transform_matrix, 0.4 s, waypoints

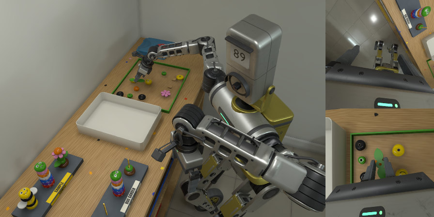R 283 -685 88, 44 -23 -87, -45 -89 0, 24. L 358 186 400, 0 0 -100, 0 -100 0, 110. Base. Camera 563 589 1069, -24 -69 -69, -95 33 1
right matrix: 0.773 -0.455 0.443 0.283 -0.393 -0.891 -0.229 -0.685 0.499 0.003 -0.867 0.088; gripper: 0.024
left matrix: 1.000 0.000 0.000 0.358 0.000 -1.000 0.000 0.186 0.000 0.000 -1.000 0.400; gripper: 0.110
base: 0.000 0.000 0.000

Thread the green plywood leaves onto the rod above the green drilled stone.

right matrix: 0.835 -0.262 0.483 0.346 -0.229 -0.965 -0.127 -0.603 0.500 -0.004 -0.866 0.100; gripper: 0.016
